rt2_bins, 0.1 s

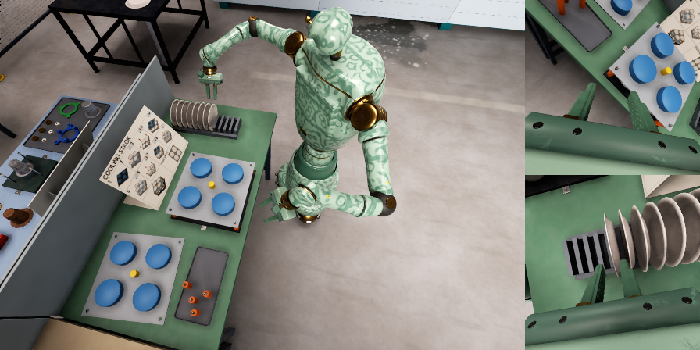R 469 -413 177, 26 34 -90, 78 -62 -1, 24. L 543 319 242, 59 -28 -76, -16 -96 23, 50. Base. Camera 692 615 1127, -21 -44 -87, -88 47 -2

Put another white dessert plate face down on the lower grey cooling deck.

0 130 130 123 128 128 128 199 128 128 128 128 128 128 138 128 128 128
